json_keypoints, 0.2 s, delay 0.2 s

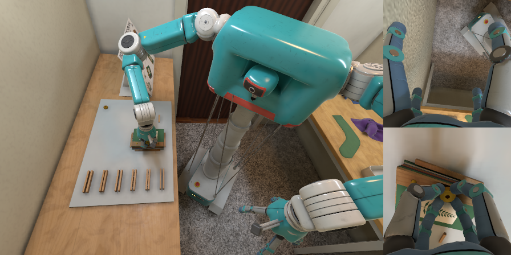R 376 -330 54, 1 0 -100, 16 -99 0, 17, tips 0 -14 123, 15 0 123, 0 16 123, -15 0 122. L 519 180 298, 0 0 -100, 0 -100 0, 126, tips 0 73 123, 73 0 123, 0 -73 123, -73 0 123. Base. Camera 714 -18 793, -57 -20 -79, -48 87 13
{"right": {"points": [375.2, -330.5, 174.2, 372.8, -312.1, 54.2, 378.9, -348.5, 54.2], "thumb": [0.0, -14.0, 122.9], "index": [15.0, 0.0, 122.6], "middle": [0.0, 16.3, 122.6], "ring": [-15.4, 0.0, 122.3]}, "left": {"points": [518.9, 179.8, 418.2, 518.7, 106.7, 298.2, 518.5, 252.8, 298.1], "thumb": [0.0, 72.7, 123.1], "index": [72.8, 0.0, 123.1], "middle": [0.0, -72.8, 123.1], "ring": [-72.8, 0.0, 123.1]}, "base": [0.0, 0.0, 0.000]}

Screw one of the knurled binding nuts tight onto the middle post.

{"right": {"points": [374.0, -331.5, 172.9, 383.7, -312.7, 53.0, 365.4, -350.2, 52.9], "thumb": [0.0, -17.3, 123.1], "index": [18.4, 0.0, 122.9], "middle": [0.0, 19.3, 122.7], "ring": [-18.3, 0.0, 122.4]}, "left": {"points": [518.2, 179.5, 418.2, 518.2, 106.4, 298.2, 518.0, 252.5, 298.2]}, "base": [0.1, 0.0, 0.000]}
